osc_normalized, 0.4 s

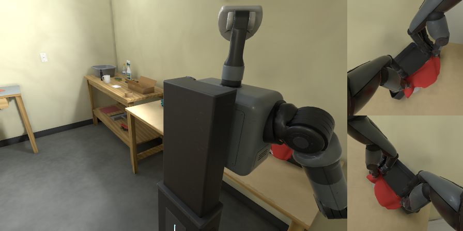R 571 -113 942, 1 10 -99, 97 26 3, 0, tips 16 34 123, 24 48 124, 6 46 124, -13 47 121. L 573 -4 929, 0 -9 -100, -96 28 -3, 0, tips 17 -38 125, 24 -53 126, 6 -53 126, -13 -48 121. Base. Camera -461 -309 1448, 61 69 -40, 76 -65 2

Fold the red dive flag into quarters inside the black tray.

[0.207, -0.008, -0.068, 0.017, 0.029, 0.000, 1.00, 0.000, 0.000, 0.000, 0.000, 0.000, 0.000, 0.000, 0.000, 0.000, 0.000, 0.000, 0.000, 0.189, -0.010, -0.061, -0.004, 0.015, 0.000, 1.00, 0.000, 0.000, 0.000, 0.000, 0.000, 0.000, 0.000, 0.000, 0.000, 0.000, 0.000, 0.000, 0.000, 0.000, 0.000]
